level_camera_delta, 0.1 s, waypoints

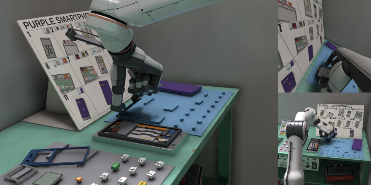R -43 306 848, -10 99 9, 49 -3 87, 27, tips 23 32 157, 24 100 156, 9 62 91, -14 58 82, -31 58 74. Base. Camera 1098, -2 30 95, 100 5 0

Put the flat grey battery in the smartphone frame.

R509483464500499500485t500505498i501495499m500502498r500502499l500501499 B500500500
